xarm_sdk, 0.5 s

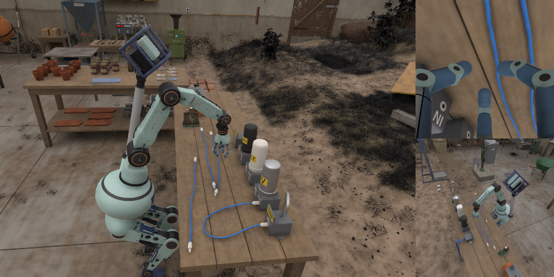R 456 96 88, 4 5 -100, -66 75 1, 37, tips 0 -26 147, 23 13 147, -23 13 147. Base. Camera 155 -1310 1015, 13 86 -50, 99 -12 4
arm.set_servo_cartesian([456.0, 95.7, 88.0, 179.5, 3.6, -138.8])
arm.set_gripper_position(220)
arm.move_thumb(0.0, -26.4, 147.0)
arm.move_index(22.7, 13.1, 146.7)
arm.move_middle(-23.2, 12.9, 146.6)
base.move(0.0, 0.0, 0.0)

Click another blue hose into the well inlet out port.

arm.set_servo_cartesian([456.1, 232.8, 88.0, 178.3, 3.3, -123.7])
arm.set_gripper_position(221)
arm.move_thumb(0.0, -26.5, 147.0)
arm.move_index(23.0, 13.7, 146.8)
arm.move_middle(-23.9, 13.2, 146.7)
base.move(-0.1, -0.2, 0.0)
